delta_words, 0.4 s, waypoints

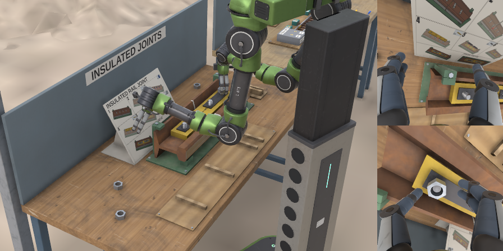R 167 1264 2330, 0 100 -1, 11 -2 -99, 69, tips 0 -44 145, 12 43 147, -12 42 147. L -187 1206 1952, -29 88 37, 43 -23 88, 126, tips 0 75 145, 12 -74 146, -12 -73 147. Base. Camera 1415, 0 54 84, 100 0 0

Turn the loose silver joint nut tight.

R left 1 up 2 near 21 tipaway 1 ccw 9 open 35t500479500i500520500m500520500 L right 0i500501500m500500500 B500500500
